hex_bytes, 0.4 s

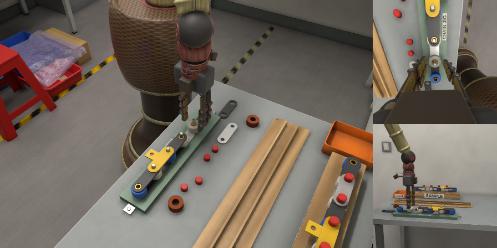R 13 632 640, 0 100 0, -84 0 54, 48. Base. Camera 1481, -1 72 70, 100 1 0

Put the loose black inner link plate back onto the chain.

55F75F6DE800800800A35800800800
